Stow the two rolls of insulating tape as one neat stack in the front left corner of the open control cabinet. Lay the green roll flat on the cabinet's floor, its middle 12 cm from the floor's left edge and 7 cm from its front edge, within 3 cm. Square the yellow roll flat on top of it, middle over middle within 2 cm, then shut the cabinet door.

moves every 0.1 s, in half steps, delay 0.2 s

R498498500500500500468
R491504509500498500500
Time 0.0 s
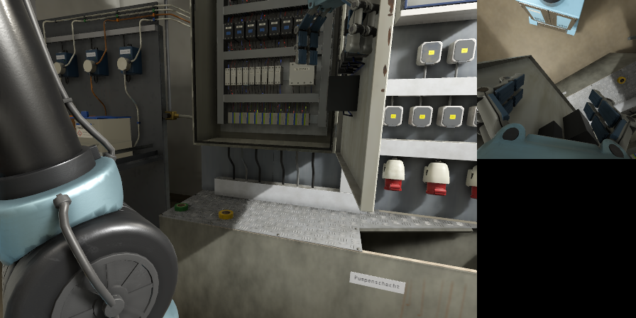C511 R541478379500600500460500592120

R480514524500496498500
R464526545502494498500
R452536564504490498500
R445544575504488498500
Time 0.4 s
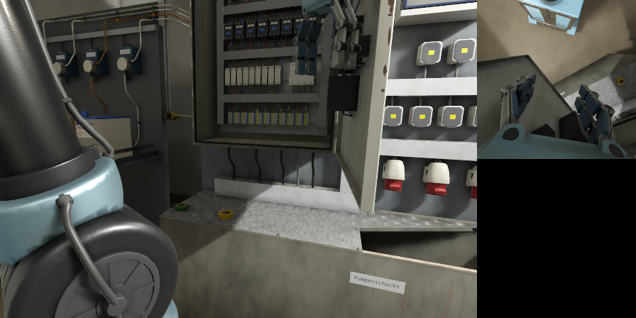C511 R537482384501600500458500591088

R441546579502488498500
R441546579504490498500
R441546579504488498500
R441546579504488498500
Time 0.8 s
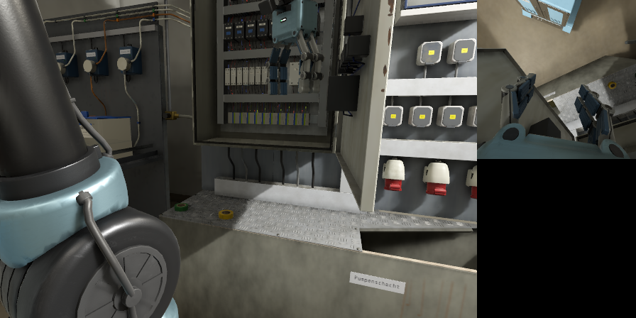C511 R527491399503600502451500587088

R441546579504488498500
R441546579504488498500
R441546579504488498500
R441546581504488500500
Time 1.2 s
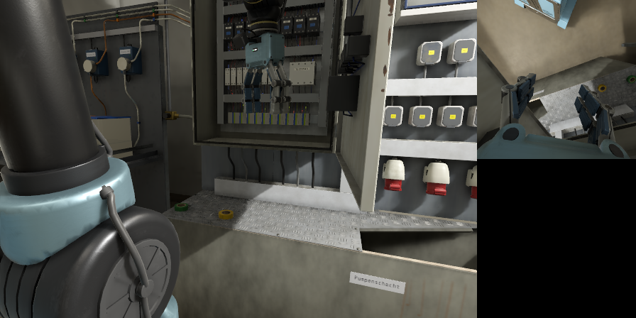C511 R515501417505600504443499582088

R443546579504488500500
R443546579504488498500
R443546579504488498500
R441546581504488498500
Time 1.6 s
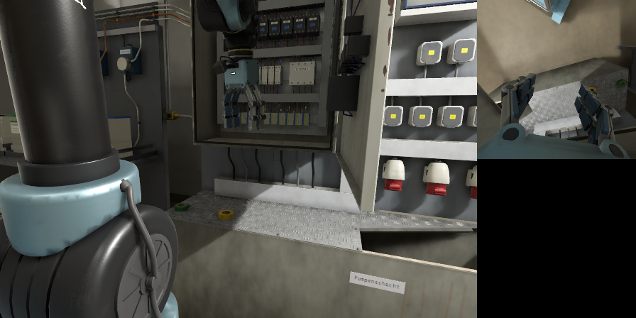C511 R502512434506600506436499577088

R441546581504488498500
R443546579504488498500
R443546579504488500500
R442546581504488500500
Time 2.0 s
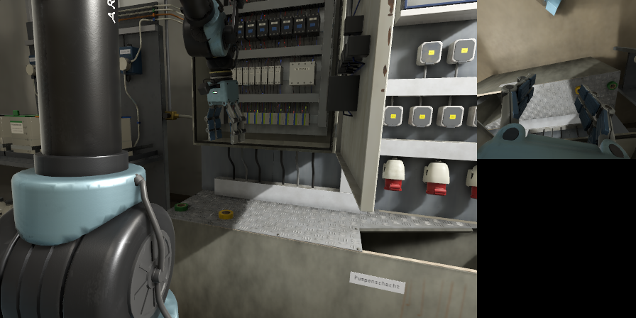C511 R490522451507599509430499571088

R442546581504488498500
R443546579504488498500
R443546579504488498500
R443546579504488498500
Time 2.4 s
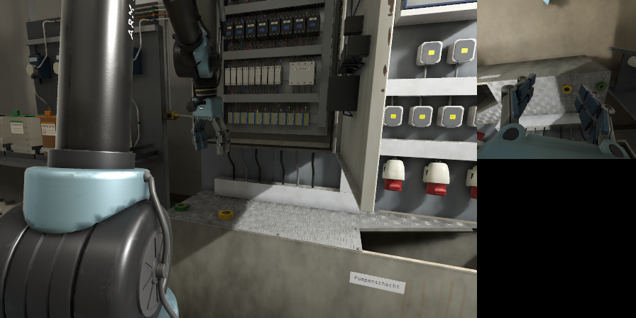C511 R477533469508599512424498564088

R443546579504488498500
R443546579504490498500
R441546579502490498500
R443546579502488498500
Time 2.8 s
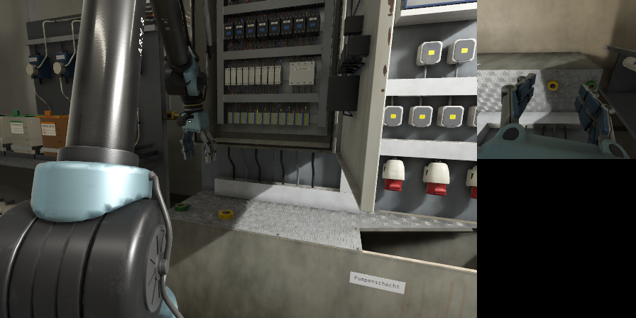C511 R465544487508598515418498557088

R443546579504488498500
R443546579504488498500
R443546579504488498500
R445550577504488498500
